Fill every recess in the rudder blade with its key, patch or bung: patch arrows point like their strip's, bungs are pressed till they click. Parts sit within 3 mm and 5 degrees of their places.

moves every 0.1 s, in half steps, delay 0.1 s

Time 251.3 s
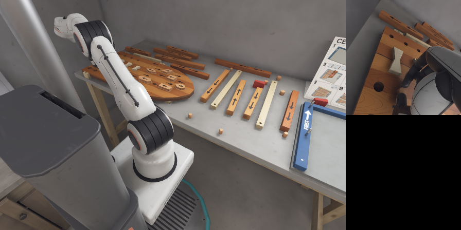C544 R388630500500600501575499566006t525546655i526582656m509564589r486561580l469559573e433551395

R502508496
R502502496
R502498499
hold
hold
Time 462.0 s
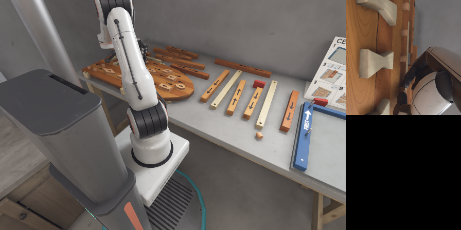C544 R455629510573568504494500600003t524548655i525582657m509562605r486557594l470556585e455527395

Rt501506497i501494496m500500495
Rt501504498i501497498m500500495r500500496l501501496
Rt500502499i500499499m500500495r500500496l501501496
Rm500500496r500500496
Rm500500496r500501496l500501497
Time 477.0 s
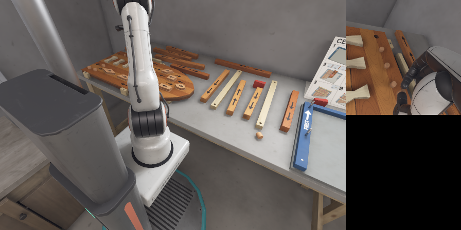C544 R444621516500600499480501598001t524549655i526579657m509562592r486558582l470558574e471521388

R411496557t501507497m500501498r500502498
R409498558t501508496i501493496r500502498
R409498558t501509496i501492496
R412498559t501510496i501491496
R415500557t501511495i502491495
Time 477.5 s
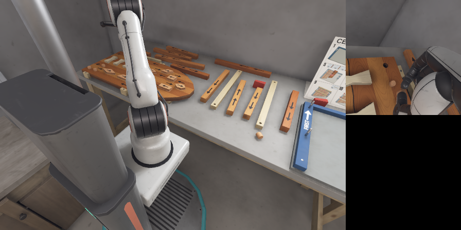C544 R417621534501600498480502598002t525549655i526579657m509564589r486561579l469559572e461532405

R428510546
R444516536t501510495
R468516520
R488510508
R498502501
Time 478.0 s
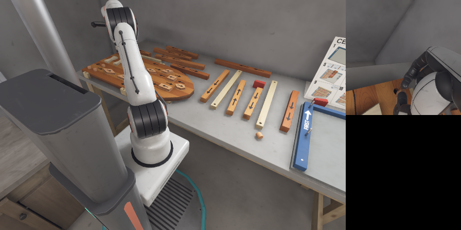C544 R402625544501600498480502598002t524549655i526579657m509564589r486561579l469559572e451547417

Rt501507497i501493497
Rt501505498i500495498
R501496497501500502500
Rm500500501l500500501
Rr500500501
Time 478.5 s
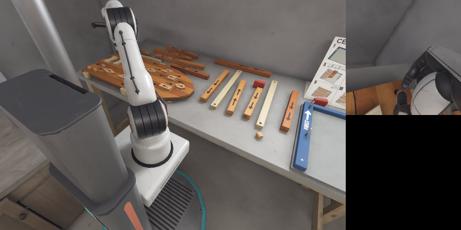C544 R401625544499600499480500598002t525549655i526579658m509564589r486561579l469559572e451546417

R502498499
R500500500
R498504504
R496504505
R498504504
R498504501
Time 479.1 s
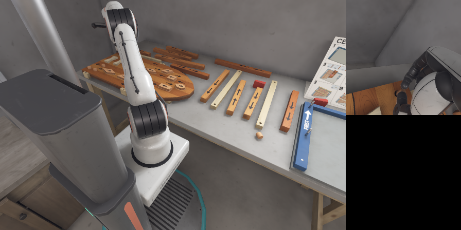C544 R401626546499600499480500598002t525549655i526579658m509564590r486561580l468559573e451548418

R499504498
R501504497
R501502497
R501502497
R501504497
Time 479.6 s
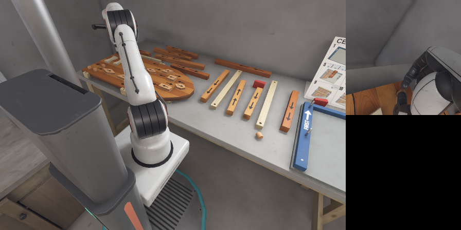C544 R401627546499600499480500598002t525549655i526579658m509564590r486561580l468559573e451549419

hold
hold
hold
R501498497
R501500497
R501502497
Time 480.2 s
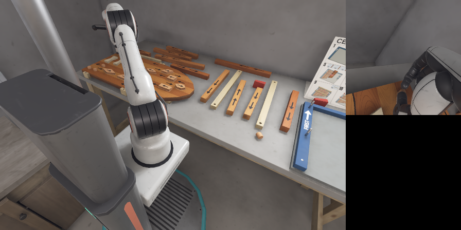C544 R401628546499600500480500598002t525549655i526579658m509564590r486561580l468559573e451549419

hold
R501500497
hold
hold
hold
R501492497
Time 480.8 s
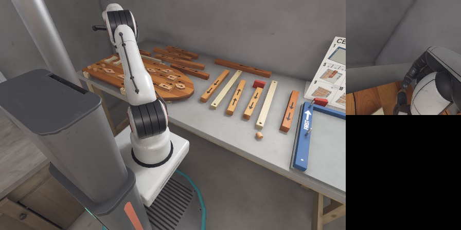C544 R401629546499600500480500598002t525549655i526579658m509564590r486561580l468559573e451549419

R501488497
R502484499
R501482497
R501478497
R501474497
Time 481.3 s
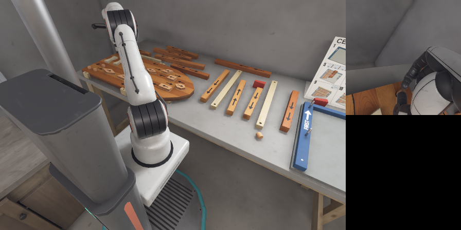C544 R401626546499600500480500598002t525549655i526579658m509564590r486561580l468559573e451549419

R502472496
R507472493
R526482481
R546494468500502500500
R566496455500504500500
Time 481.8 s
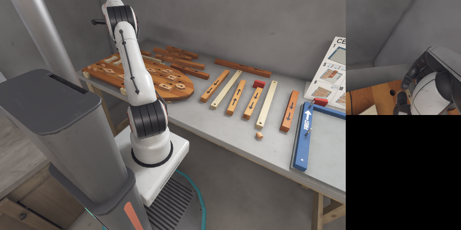C544 R404621544500600500480500598002t525549655i526579658m509564590r486561580l468559573e452545417

R581496445500504500500i501495497l501500500
R590496440500504500500t500506497i501494497r499500499
R593498438497504499500t500505497i501495497m500500499l501500499
R590498440497504499500t500506497i501494497
R590500440497504499500t501507497i501493496r500501499
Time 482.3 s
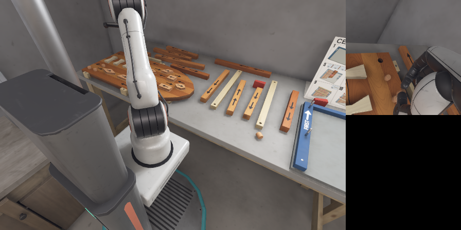C544 R427620529499600501484499599002t524549655i526579658m509564589r485561580l469559572e463529401

R590500440496504498500t501508497
R588502441496504498500t501509496i502492495
R573510451499504498500t501510496i502491495
R556518462
R534518478
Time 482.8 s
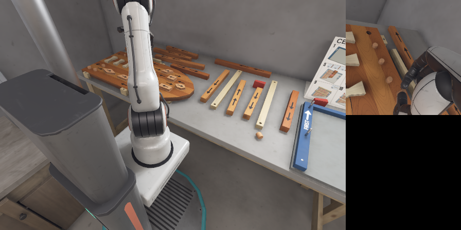C544 R448622515499600501488499599002t524549655i526579657m509564589r486561579l469559572e472520386

R513512491t501509496i501492496
R503506498t501508496i501493496
Rt501505498i501495498m500501500
hold
R501498497m500500501l500500501
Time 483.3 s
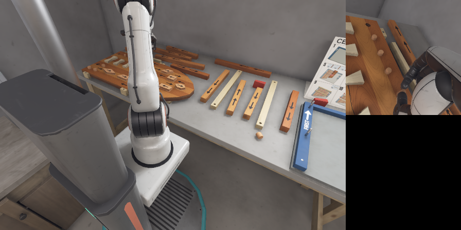C544 R452625512500600500488500599002t524549655i526579658m509564589r486561579l469559572e473519385

Rr500500501
R501500497
R501502497
R501504497
R502502499500502500500
R502502499
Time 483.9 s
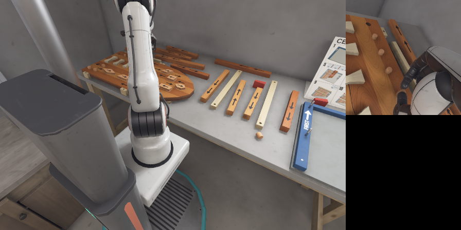C544 R452626512500600500488500599002t524549655i526579658m509564590r486561580l468559573e473519385

R501502497500500500500
hold
R501500497
R502500499
R502502499
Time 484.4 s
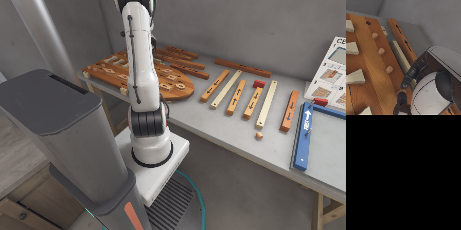C544 R452627512500600500488500599002t524549655i526579658m509564590r486561580l468559573e473520386

R501498497
hold
hold
hold
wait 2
Ri501496498
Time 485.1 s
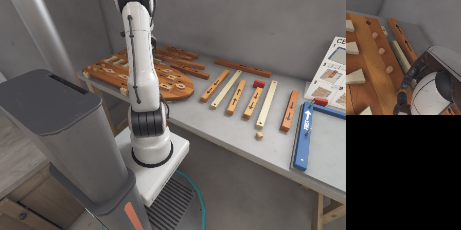C544 R452627512500600500488500599002t525549655i526579658m509564590r486561580l468559573e473520386

Rt500502499i500498499
Rt500499500i500501500
hold
Rt500498500i500502500
Rt500497500i500503500
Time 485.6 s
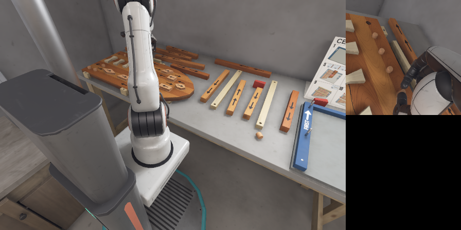C544 R452627512500600500488500599003t525548655i526580658m509564590r486561580l468559573e473520386

Rt500493500i499509499m500499506r500497504l500499502
Rt500490500i498512499m500499508r500498504l501496505
Rt500494500m500500509r500496506l502496506
Rt500499500m500500508r500499508l501498507
Rm500499507r500499507l501500505
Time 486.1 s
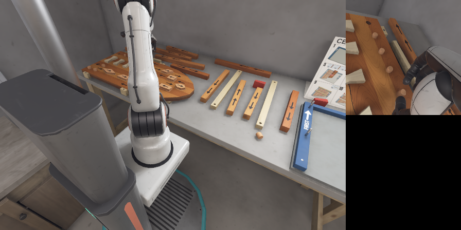C544 R452627512500600500488500599018t524538655i524593657m509563599r486557586l469555579e473520386

Rr500501505l500501504
Rr500500503l501500503
Rm500500501
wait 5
R502492499
R502486499
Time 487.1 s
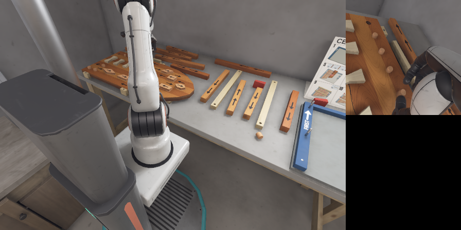C544 R452627512500600500488500599016t524540655i524593657m509562605r486557594l470555585e473520386

R501486497
R501488497501500497500
R498488497501500487500
R496486498503500479500
R495486496504500473500
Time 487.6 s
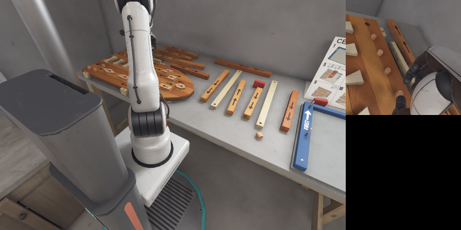C544 R452624512504600500488500599016t524540655i524593657m509562605r486557594l470555585e472519385

R498484497504500469500
R498486497503500467500
R496490498503500467500
R496496498506500468500
R498500497506500468500
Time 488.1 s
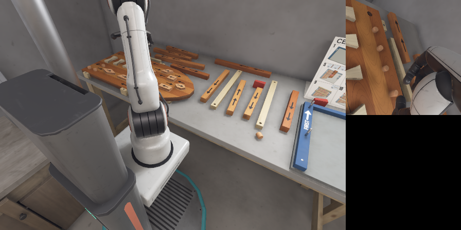C544 R453621512530595503489500599016t524540655i524593657m509562605r486557594l470555585e468519384

R498502497503500467500
R496500498505498466500
R498502497505498466500
R498502497503500467500
R498502497504500469500
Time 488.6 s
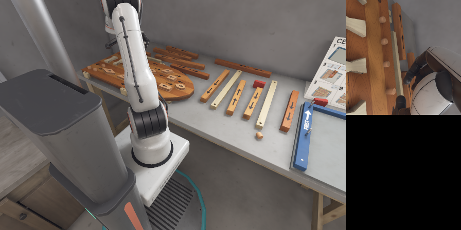C544 R454620512557582507488500599016t524540655i524593657m509562605r486557594l470555585e462522388

R498502497503500472500
R499502498503500479500
R499500498501500487500
hold
hold
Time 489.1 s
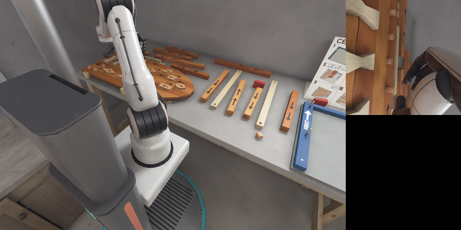C544 R454620512573568509488500599016t524540655i524593657m509562605r486557594l470555585e457525392

hold
R501502497
R498506497
R498508497
R496508498
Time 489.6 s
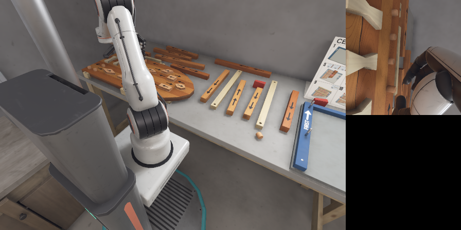C544 R454621512573567509488500599016t524540655i524593657m509562605r486557594l470555585e456525392

R498508497
R499510498
R501510497
R502510499
R502508499
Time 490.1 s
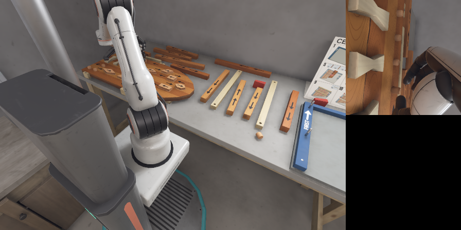C544 R453624512574567509488500599016t524540655i524593657m509562605r486557594l470555585e455526393

R501508497
R501508497
R499506498
R502506499
R502504499
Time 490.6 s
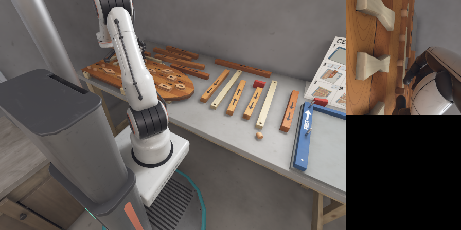C544 R453627512574567509488500599016t524540655i524593657m509562605r486557594l470555585e455526394

R502504499
R501502497
R501502497
R501502497
hold
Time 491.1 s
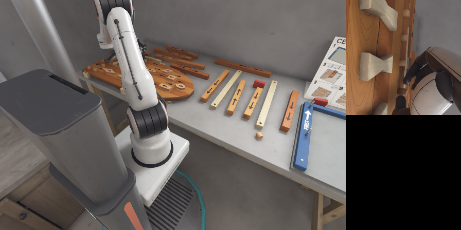C544 R453628512573567509488500599016t524540655i524593657m509562605r486557594l470555585e455527395

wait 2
Rt500505500i501495500
hold
Ri500494500
Rt500502500i500494500
Rt500502500i500494500
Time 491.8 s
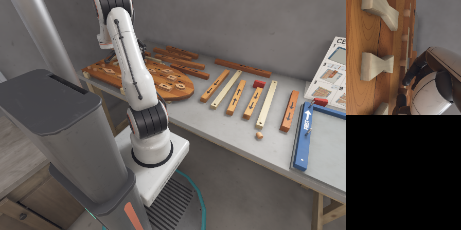C544 R453628512573567509488500599009t524544655i525588657m509562605r486557594l470555585e455527395

Rt500502500i501494500
Rt500503500i501494500
Rt500504500i501494500
Rt500504499i501494499
Rt500500499i500498499
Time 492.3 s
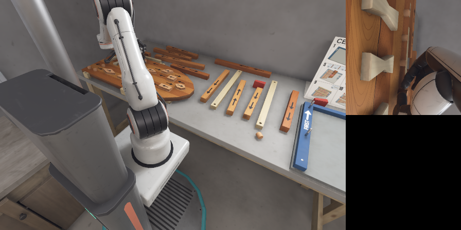C544 R453628512573567509488500599002t525548655i526580657m509562605r486557594l470555585e455527395

Rt500502498i500497497r500500499l500500499
Rt501505498i501495497m500500496r500500496l500501497
Rt501508497i501493496l501500496
Rm500500495r500500496l501501496
Ri501492497m500500495r500500496l501501496
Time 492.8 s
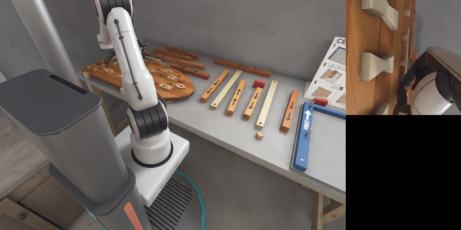C544 R453628512573567509488500599001t525548655i526579657m509562602r486557591l470556582e455527395

Rr500500496
Rm500500496r500501496l500501497
Rm500500496r500501496l500501497
hold
Rm500500496r499501496l500501497
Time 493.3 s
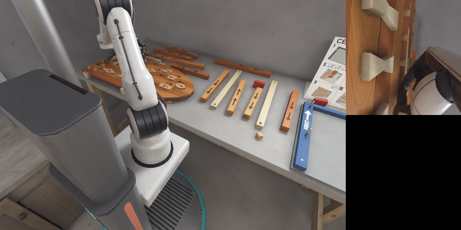C544 R453628512574567509488500599001t525548655i526578658m509562595r486558584l470558576e455527395

R502496499
R502490499m500501497r500501497l500501498
R502482499m500502498r500502498l500501498
R501476497
R501474497500500504500
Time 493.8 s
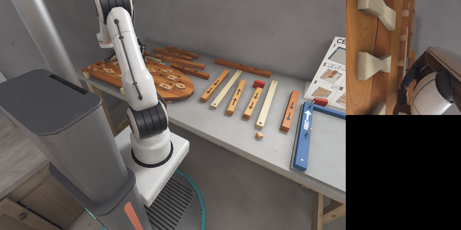C544 R453626512574567509488500599002t525548655i526578658m509563590r486559580l469559573e455526394

R502476499499500513500
R504484500498500523500
R504490500496500531500
R504492500495500537500
R504492500496500538500
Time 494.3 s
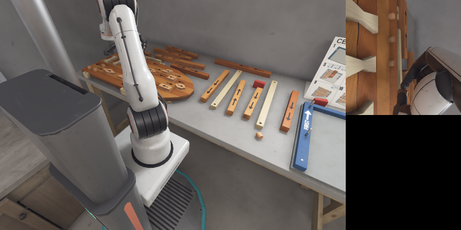C544 R453623512563578508488500599002t525548655i526578658m509564590r486560579l469560572e460523390

R506494498496500538500
R506494498494500539500
R506494498495500541500
R504496500495500541500
R507496500496500538500
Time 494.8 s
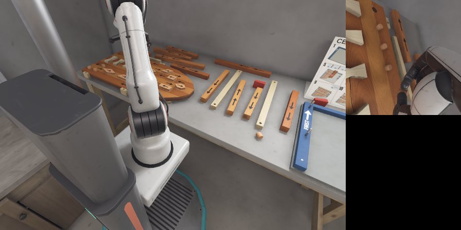C544 R452623512532595503488500599002t525548655i526578658m509564590r486560579l469560572e467520385

R507496500496502538500
R506496498497502535500
R506496498497500535500
R506498498495500537500
R507498500495500537500
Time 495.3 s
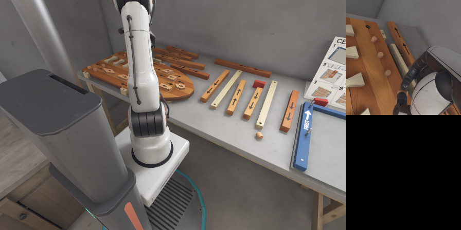C544 R451622512499600500488500599002t525548655i526578658m509564590r486560579l469560572e473519384

R507500500495500537500
R506500498496500538500
R506502498495500541500
R506504498495500541500
R506510498496500538500
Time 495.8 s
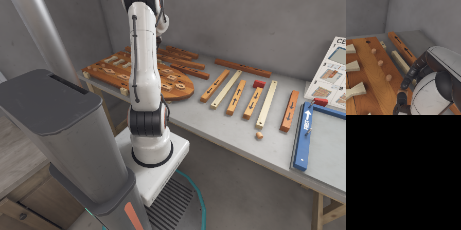C544 R451622512465594496488500599002t525548655i526578658m509564590r486560579l469560572e478520388

R503516498495500534500
R503518498496500524500
R502516496500500514500
R501510497500500507500
R500508496
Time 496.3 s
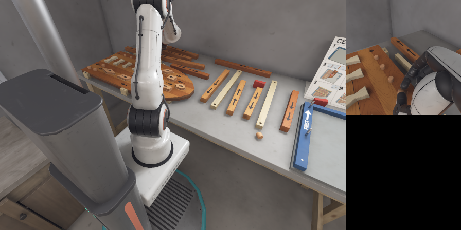C544 R451625512443582493488500599002t525548655i526578658m509564590r486560579l469560572e483524395

hold
Rt500508497i502492495m500500499r499501500
hold
hold
hold
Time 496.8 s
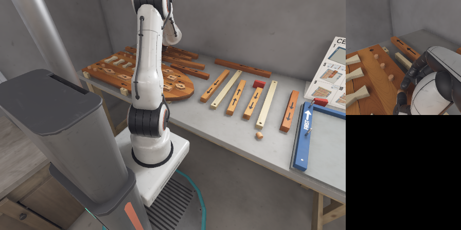C544 R451626512442581493488500599002t524548655i526578658m509564589r485561579l469560572e483524396

R501502497
R501504497
R501504497
hold
R501500497
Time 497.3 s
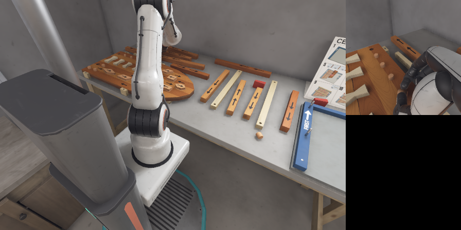C544 R451627512442581493488500599002t524548655i527578657m509564589r485561579l469560572e483525396

R499502498
hold
R502500499
R502500499
R501502497
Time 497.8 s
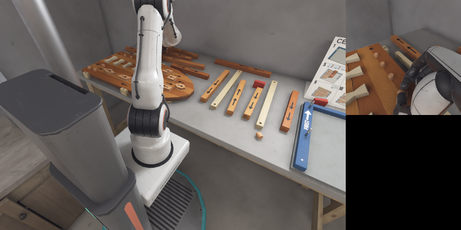C544 R450628512442581493488500599002t524548655i527578657m509564589r485561579l469560572e483525397

R501502497
R501502497
hold
R501502497
hold
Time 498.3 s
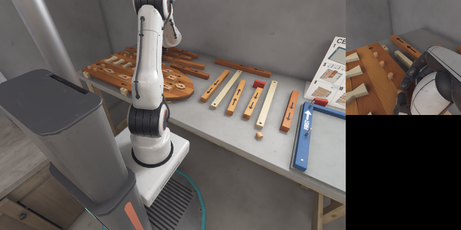C544 R451629512442581493488500599002t524548655i527578657m509564589r485561579l469560572e483525397

R501498497
hold
hold
hold
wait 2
Rt501508497i501493497
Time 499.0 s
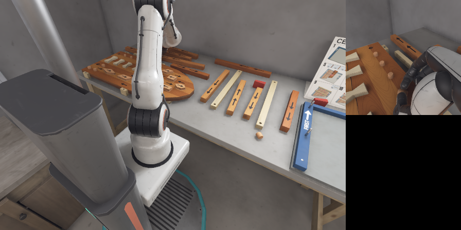C544 R451629512442581493488500599002t524548655i527578657m509564589r485561579l469560572e483525397

Rt500504498i500497498
Rt500499500i500500499
Ri500501500
Rt500498500i500502500
Rt500497500i500503500
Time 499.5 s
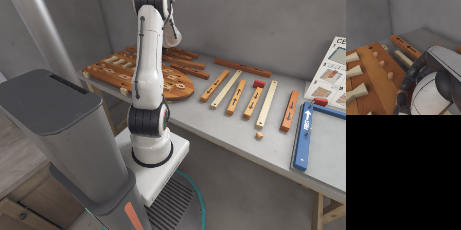C544 R451629512442581493488500599003t524547655i526578657m509564589r485561579l469560572e483525397

Rt500496500i499507500m500499503r500499502l500499502
Rt500492500i498512500m500499508r500498506l501498505
Ri498511500m500499508r500499505l502496506
Rt500497500m499500509r500498509l501498507
Rt500501500m499500508
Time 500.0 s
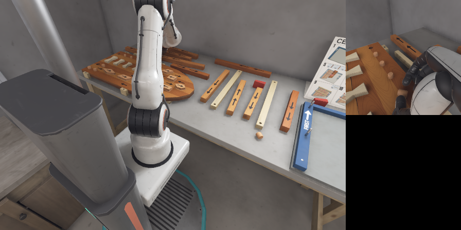C544 R451629512442581493488500599016t524539655i525591657m509563596r485559585l469557577e483525397

Rm500499507r500499507l500500504
Rm500500503r500500503
Rm500500502r500500502l501500502
Rt500500499l501500502
hold
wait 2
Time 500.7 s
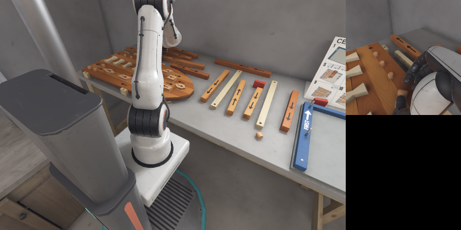C544 R451629512442581493488500599016t524540654i524593657m509562605r486557594l470556584e483525397

hold
R501492497
R501486497
R501482497
R501480497501502497500
R498478497501500487500
R495476496502500477500
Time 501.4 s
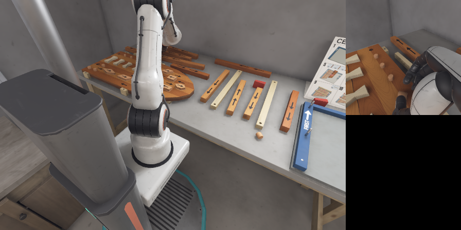C544 R451626512443582494489500599016t524540654i524593657m509562605r486557594l470556584e483524395

R495476496503500472500
R497474495506500468500
R497478495506500465500
R495482496503500465500
R493488497503498465500
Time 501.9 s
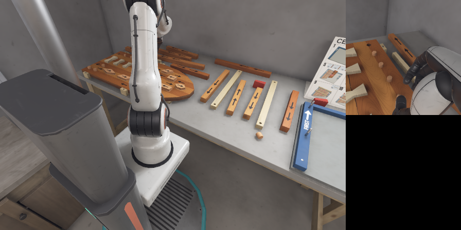C544 R451621512466594496489500599016t524540654i524593657m509562605r486557594l470556584e478520387

R493494497505498463500
R495498496506500465500
R495498496505500466500
R495498496503500465500
R495500496505500463500
